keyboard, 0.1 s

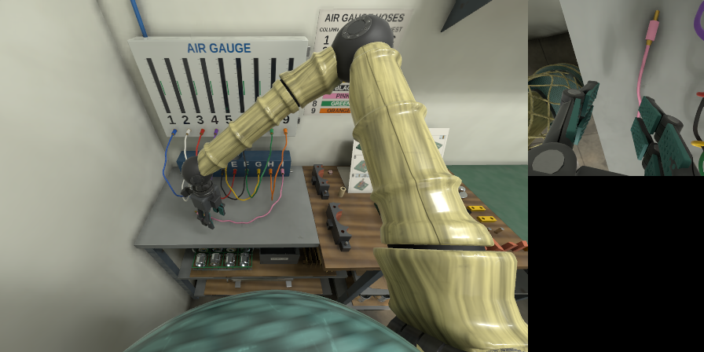R -189 603 402, 1 100 -1, 46 0 89, 54. Base. Camera 1563, 0 70 72, 100 0 0

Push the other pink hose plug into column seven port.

> a14 f5 w11 q1
